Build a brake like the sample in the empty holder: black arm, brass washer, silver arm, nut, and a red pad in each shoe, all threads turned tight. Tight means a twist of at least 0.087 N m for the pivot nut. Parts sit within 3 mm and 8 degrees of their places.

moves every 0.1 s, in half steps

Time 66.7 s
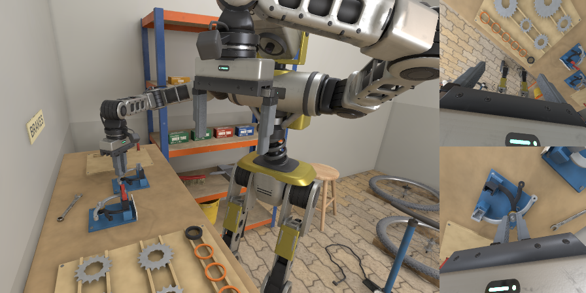C520 R420595432500600500482501402016e434541502 L506532340500600500419500558110e576492343

R500500500500394502500
R500500500500412500500
R500500500500440500484
hold
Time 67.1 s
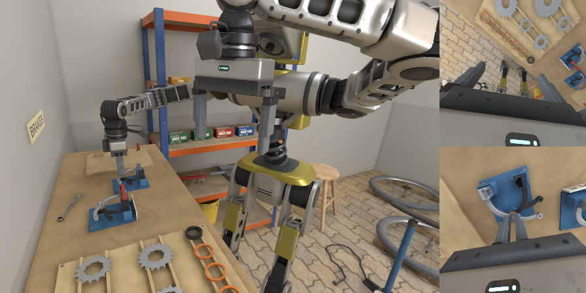C520 R420594432500600501544500410009e433540502 L506532340500600500419500558110e576492343

R500500500500494500500
hold
R500500500500516500500
R500500500500544500500
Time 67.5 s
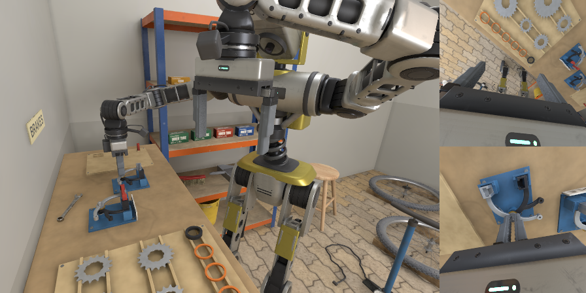C520 R420594432500600500543500410009e433540502 L506532340500600500419500558110e576492343

R500500500500572500500
R500500500500596500500
R500500500500610500500
R500500500500616500500
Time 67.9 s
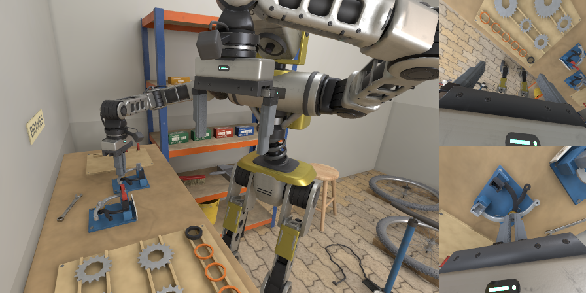C520 R420594432500600500479500402009e434541502 L506532340500600500419500558110e576492343

R500500500500616500500
R500500500500616500500
R500500502500616500500
R500500502500616500500
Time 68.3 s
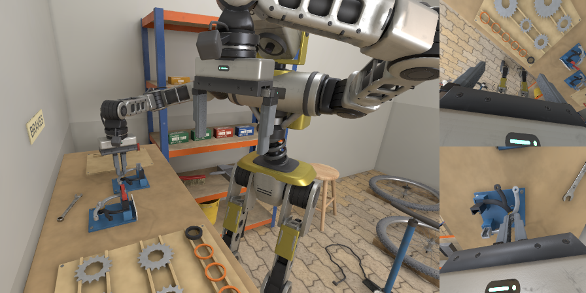C520 R420595432500600500412500452009e434542502 L506532340500600500419500558110e576492343

R500500502500616500500
R500500502500618500500e500502498
R500500502500618500500
R500500502500616500500
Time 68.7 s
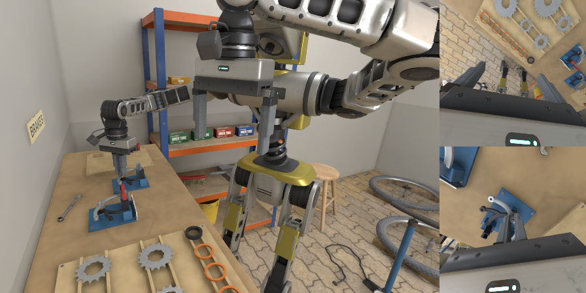C520 R419595432500600500407500536009e435543502 L506532340500600500419500558110e576492343

R500500502500616500500
R500500502500616500500
R500500502500616498500
R502500500500616498500
